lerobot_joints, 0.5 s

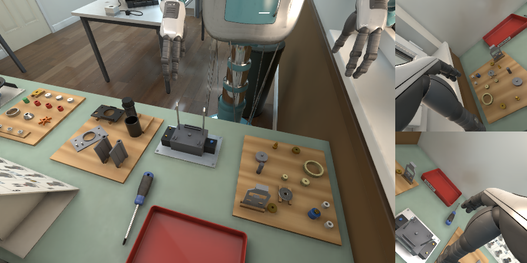R joints 61 42 -57 107 40 -84 53, 529 -197 307, 0 0 -100, 100 0 0, 96, tips 15 -12 123, 21 106 124, 4 106 125. L joints 49 39 -38 117 36 -97 46, 490 213 334, 0 0 -100, -100 0 0, 96, tips 15 12 123, 21 -106 124, 4 -106 125. Torso joints 429. Base. Camera 992 -74 567, -66 -10 -74, -15 99 1
{"right_j1.pos": 60.9, "right_j2.pos": 41.5, "right_j3.pos": -57.2, "right_j4.pos": 106.8, "right_j5.pos": 39.8, "right_j6.pos": -83.7, "right_j7.pos": 53.0, "right_grip.pos": 100, "right_thumb_x.pos": 15.0, "right_thumb_y.pos": -12.0, "right_thumb_z.pos": 123.1, "right_index_x.pos": 21.2, "right_index_y.pos": 105.6, "right_index_z.pos": 124.3, "right_middle_x.pos": 4.0, "right_middle_y.pos": 106.3, "right_middle_z.pos": 125.3, "left_j1.pos": 49.2, "left_j2.pos": 38.8, "left_j3.pos": -38.2, "left_j4.pos": 117.3, "left_j5.pos": 36.2, "left_j6.pos": -97.3, "left_j7.pos": 46.2, "left_grip.pos": 100, "left_thumb_x.pos": 15.2, "left_thumb_y.pos": 12.0, "left_thumb_z.pos": 123.1, "left_index_x.pos": 21.2, "left_index_y.pos": -105.7, "left_index_z.pos": 124.2, "left_middle_x.pos": 4.1, "left_middle_y.pos": -106.2, "left_middle_z.pos": 125.3, "t1.pos": 428.5, "forward.pos": 0.0, "left.pos": 0.0, "turn_left.pos": 0.0}

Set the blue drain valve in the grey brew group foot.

{"right_j1.pos": 60.9, "right_j2.pos": 41.5, "right_j3.pos": -57.2, "right_j4.pos": 106.6, "right_j5.pos": 39.9, "right_j6.pos": -83.6, "right_j7.pos": 52.9, "right_grip.pos": 100, "right_thumb_x.pos": 15.0, "right_thumb_y.pos": -12.0, "right_thumb_z.pos": 123.1, "right_index_x.pos": 21.2, "right_index_y.pos": 105.6, "right_index_z.pos": 124.3, "right_middle_x.pos": 4.0, "right_middle_y.pos": 106.3, "right_middle_z.pos": 125.3, "left_j1.pos": 49.3, "left_j2.pos": 38.7, "left_j3.pos": -38.3, "left_j4.pos": 117.1, "left_j5.pos": 36.2, "left_j6.pos": -97.3, "left_j7.pos": 46.2, "left_grip.pos": 100, "left_thumb_x.pos": 15.2, "left_thumb_y.pos": 12.0, "left_thumb_z.pos": 123.1, "left_index_x.pos": 21.2, "left_index_y.pos": -105.7, "left_index_z.pos": 124.2, "left_middle_x.pos": 4.1, "left_middle_y.pos": -106.2, "left_middle_z.pos": 125.3, "t1.pos": 428.5, "forward.pos": 82.3, "left.pos": -69.3, "turn_left.pos": 2.5}
